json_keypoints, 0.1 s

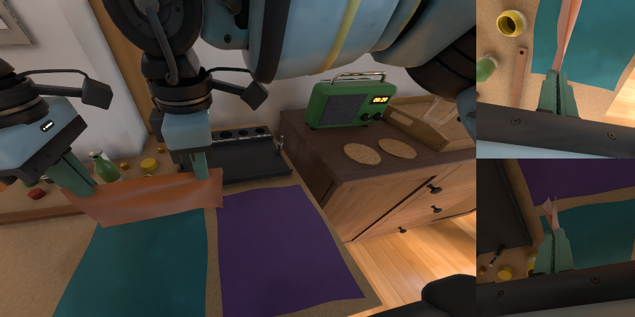R 448 8 164, 0 0 -100, -100 -1 0, 2. L 448 189 166, 0 1 -100, -100 0 0, 2. Base. Head -11 43. Camera 251 -16 367, 72 -15 -68, -20 -98 0
{"right": {"points": [447.5, 8.2, 284.5, 458.5, 8.3, 164.5, 436.7, 8.1, 164.5]}, "left": {"points": [447.4, 187.9, 285.9, 436.6, 188.9, 165.9, 458.4, 188.9, 166.0]}, "base": [0.0, 0.0, 0.000], "head": [-0.200, 0.747]}

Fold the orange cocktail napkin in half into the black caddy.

{"right": {"points": [448.1, -11.7, 284.5, 458.8, -11.7, 164.6, 438.8, -11.9, 164.5]}, "left": {"points": [447.5, 168.1, 285.9, 438.6, 168.9, 165.8, 458.6, 168.9, 166.0]}, "base": [0.0, 0.1, 0.000]}
